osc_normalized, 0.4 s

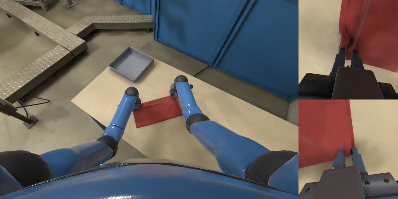R 625 -183 819, 15 2 -99, 94 31 15, 21. L 524 101 817, 8 2 -100, -95 -31 -8, 19. Base. Head 0 60. Camera 97 0 1685, 50 0 -87, 0 -100 0

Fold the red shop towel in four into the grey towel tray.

[0.043, 0.016, 0.121, 0.009, -0.023, 0.000, 0.48, 0.067, 0.034, 0.122, 0.000, -0.017, -0.001, 0.54, 0.000, 0.000, 0.000, 0.000, 0.000]
